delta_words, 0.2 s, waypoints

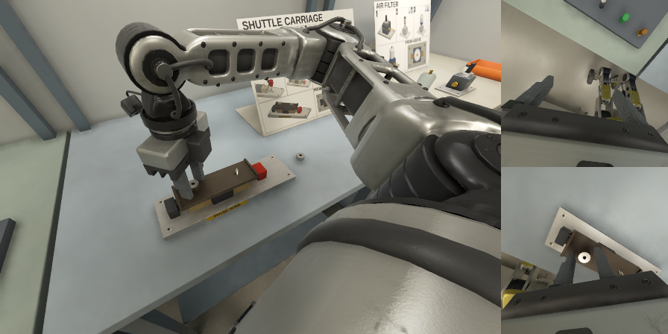R -108 275 234, 0 100 0, 28 0 96, 36. L -398 190 -145, -1 100 0, 72 1 70, 110. Base. Head -44 45. Camera 345, 0 71 71, 100 0 0

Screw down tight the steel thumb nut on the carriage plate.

R right 0 ccw 4 close 35 L right 0 tipright 1 B500500500 E501500
